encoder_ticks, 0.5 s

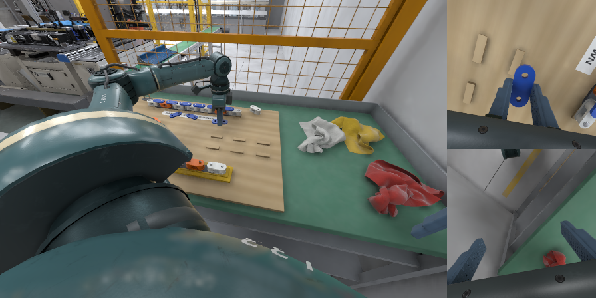R joints 98 40 -84 114 -79 98 -105, 394 -134 178, 0 0 -100, 0 100 0, 110. L joints 76 80 -73 92 86 -92 -32, 423 491 93, 1 2 -100, 69 72 2, 27. Torso joints 366. Base. Head 50 44. Camera 82 63 458, 46 55 -70, 77 -64 0
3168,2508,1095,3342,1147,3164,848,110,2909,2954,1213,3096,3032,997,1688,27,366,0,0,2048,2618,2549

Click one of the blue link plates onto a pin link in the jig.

3168,2507,1095,3342,1147,3164,849,110,2910,3237,1160,3471,3090,1063,1718,0,366,0,0,2048,2617,2549
